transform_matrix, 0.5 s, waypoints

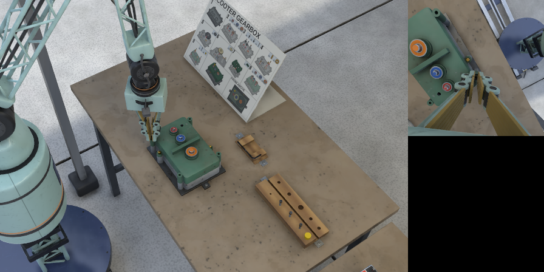R 463 -131 109, 0 0 -100, -78 62 0, 7. Camera 6 -1146 1547, 33 50 -80, 84 -55 0
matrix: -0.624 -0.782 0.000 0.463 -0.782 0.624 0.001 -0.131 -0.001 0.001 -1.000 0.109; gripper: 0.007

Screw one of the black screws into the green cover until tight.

matrix: -0.996 -0.094 -0.002 0.464 -0.094 0.996 -0.001 -0.131 0.002 -0.001 -1.000 0.110; gripper: 0.000
